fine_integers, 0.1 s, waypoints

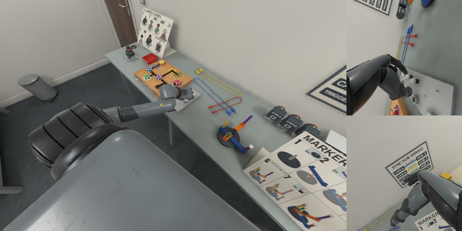R 494 -276 501, 59 67 -45, 70 -70 -12, 96, tips 17 -13 122, 29 106 123, 6 107 125, -18 107 121. L 561 284 54, 46 29 -84, -69 71 -13, 24, tips 17 -18 123, 26 -75 125, 6 -44 75, -13 -40 67. Base. Head 37 57. Camera 105 42 632, 43 33 -84, 61 -79 0
49388,-27586,50051,-21811,-8062,-12592,9600,1683,-1272,12193,2906,10596,12349,560,10700,12461,-1797,10679,12108,56135,28443,5417,-10102,23603,1180,2449,1709,-1825,12309,2606,-7471,12489,560,-4376,7456,-1312,-4037,6661,0,0,0,6535,10018

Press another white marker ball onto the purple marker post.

49374,-27572,50059,-21809,-8057,-12592,9600,1682,-1267,12195,2905,10594,12350,560,10697,12462,-1797,10676,12109,56084,28435,5003,-10091,23606,1184,2090,1709,-2125,12309,2606,-7071,12489,560,-4397,7357,-1320,-4049,6641,-3,3,-2,6447,9974
